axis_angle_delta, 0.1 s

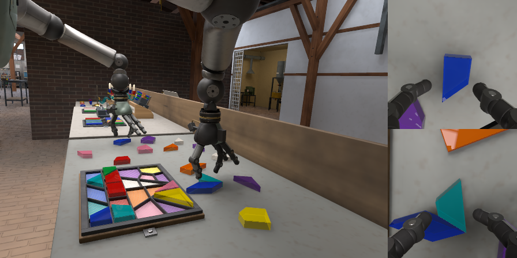R 575 -43 42, 4 1 -100, 99 15 4, 52, tips 0 -36 145, 23 102 129, 0 34 147, -23 102 129. L 486 496 48, 3 -4 -100, -59 80 -5, 52, tips 0 35 145, 23 -103 129, 0 -34 147, -23 -102 129. Base. Camera 155 -595 298, 54 82 -19, 84 -54 5

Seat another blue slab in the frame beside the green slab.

right position: -0.1 0.1 -1.3; rotation: -0.48 0.12 0.87 1.2; gripper: 5.3; thumb: 0.0 0.0 0.0; index: 0.0 0.0 0.0; ring: 0.0 0.0 0.0
left position: 0.0 0.0 0.0; gripper: 5.2; thumb: 0.0 0.0 0.0; index: 0.0 0.0 0.0; middle: 0.0 0.0 0.0; ring: 0.0 0.0 0.0
base: 0.0 0.0 0.0
